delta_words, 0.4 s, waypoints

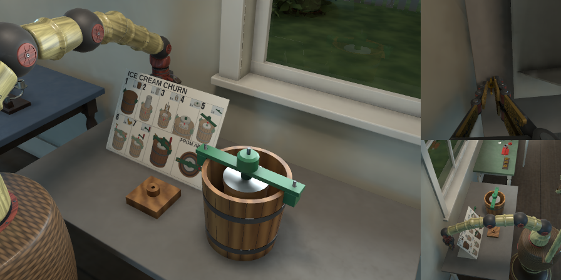R -174 763 1300, 0 100 0, -57 0 -82, 15. Base. Camera 809, 1 56 83, 100 -2 0

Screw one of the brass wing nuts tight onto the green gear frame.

R right 4 up 147 near 11 tipaway 1 tipright 1 close 15 B500500500
